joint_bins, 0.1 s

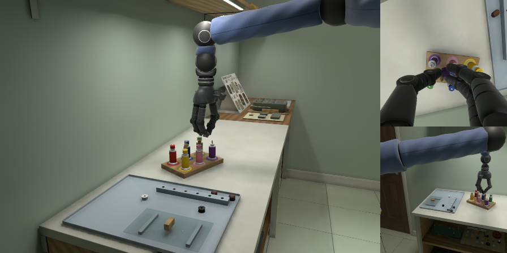R joints 113 65 -124 82 -79 10 37, 741 -707 150, -1 -1 -100, 38 93 -1, 8, tips 0 -15 176, 15 15 177, -15 15 177. Torso joints 703. Base. Camera 408 299 450, 36 -90 -26, -93 -37 -1

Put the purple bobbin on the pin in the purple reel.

128 130 127 127 128 127 118 0 128 128 128 128 128 128 128 128 128 128 128 128 128
